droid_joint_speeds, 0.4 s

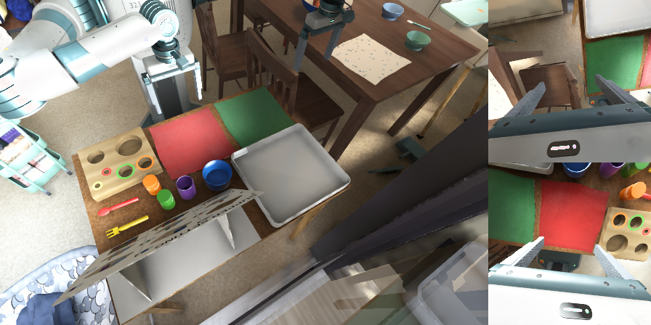R joints 99 26 -81 125 104 -96 101, 437 -59 166, 0 0 -100, 0 -100 0, 128. L joints 123 66 -107 110 106 -98 43, 512 419 208, 0 0 -100, 0 -100 0, 128. Torso joints 562. Base. Camera 1034 -192 750, -43 30 -85, 50 86 5

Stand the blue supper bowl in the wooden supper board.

[0.00, 0.00, 0.00, 0.01, 0.00, 0.00, 0.00, 0.00, 0.00, 0.00, 0.00, 0.01, 0.00, 0.00, 0.01, 0.00, 0.000, 0.016, 0.073, 0.016]
